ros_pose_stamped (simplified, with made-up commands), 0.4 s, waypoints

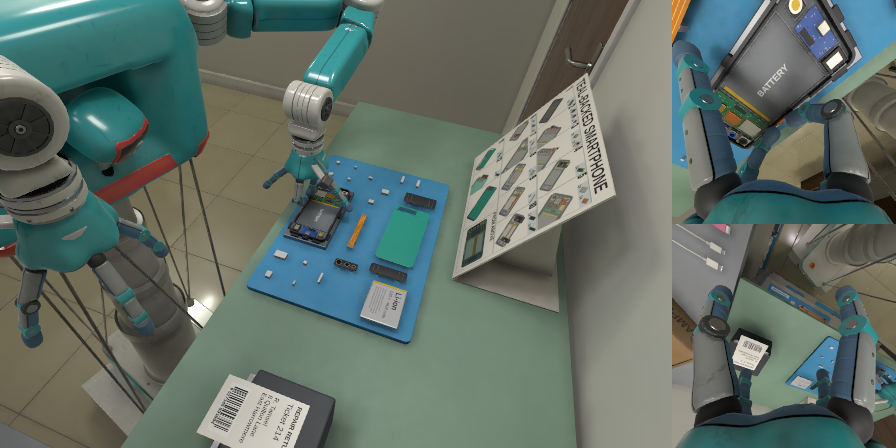R 356 -150 223, 0 0 -100, 0 100 0, 126, tips 0 -73 123, 72 0 123, 0 72 123, -72 0 123. L 301 270 37, 1 -3 -100, 28 -96 3, 14, tips 0 12 110, 93 0 111, 0 -15 112, -91 0 112. Camera 692 -221 592, -38 60 -70, 81 59 6
right_pose: {position: {x: 0.3560, y: -0.1498, z: 0.2232}, orientation: {x: -0.001, y: -1.000, z: 0.000, w: 0.001}}
right_gripper: {position: 0.1261}
right_thumb: {thumb_x: 0.0000, thumb_y: -0.0726, thumb_z: 0.1232}
right_index: {index_x: 0.0724, index_y: 0.0000, index_z: 0.1233}
right_middle: {middle_x: 0.0000, middle_y: 0.0724, middle_z: 0.1233}
right_ring: {ring_x: -0.0724, ring_y: 0.0000, ring_z: 0.1233}
left_pose: {position: {x: 0.3006, y: 0.2698, z: 0.0366}, orientation: {x: 0.990, y: 0.141, z: 0.005, w: 0.016}}
left_gripper: {position: 0.0140}
left_thumb: {thumb_x: 0.0000, thumb_y: 0.0122, thumb_z: 0.1105}
left_index: {index_x: 0.0932, index_y: 0.0000, index_z: 0.1113}
left_middle: {middle_x: 0.0000, middle_y: -0.0152, middle_z: 0.1122}
left_ring: {ring_x: -0.0914, ring_y: 0.0000, ring_z: 0.1125}

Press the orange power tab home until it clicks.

right_pose: {position: {x: 0.3558, y: -0.1499, z: 0.2233}, orientation: {x: -0.001, y: -1.000, z: 0.000, w: 0.001}}
left_pose: {position: {x: 0.3072, y: 0.2475, z: 0.0421}, orientation: {x: 0.982, y: 0.140, z: 0.018, w: 0.124}}
left_gripper: {position: 0.0148}
left_thumb: {thumb_x: 0.0000, thumb_y: 0.0135, thumb_z: 0.1115}
left_index: {index_x: 0.0952, index_y: 0.0000, index_z: 0.1093}
left_middle: {middle_x: 0.0000, middle_y: -0.0142, middle_z: 0.1112}
left_ring: {ring_x: -0.0955, ring_y: 0.0000, ring_z: 0.1094}
